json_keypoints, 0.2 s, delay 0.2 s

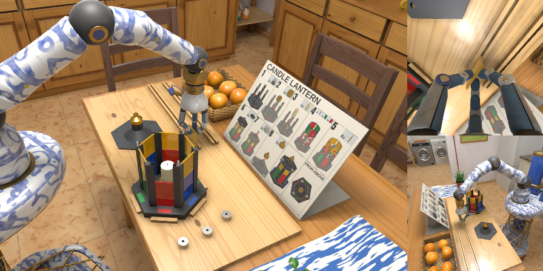R 572 -218 70, -1 0 -100, 91 -42 -1, 9, tips 0 -13 147, 12 7 147, -10 6 147. Base. Camera -147 -806 763, 63 48 -61, 62 -78 3
{"arm": {"points": [572.8, -218.6, 189.5, 558.8, -211.9, 69.6, 585.6, -224.1, 69.5], "thumb": [0.0, -12.7, 146.5], "index": [12.1, 7.2, 146.6], "middle": [-9.6, 5.9, 147.1]}, "base": [0.0, 0.0, 0.000]}

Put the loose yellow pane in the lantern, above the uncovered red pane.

{"arm": {"points": [572.3, -218.4, 187.0, 561.7, -213.2, 67.1, 582.1, -222.6, 66.9], "thumb": [0.0, -12.8, 146.8], "index": [6.1, 3.4, 146.7], "middle": [-7.5, 4.8, 146.4]}, "base": [0.0, 0.1, 0.000]}
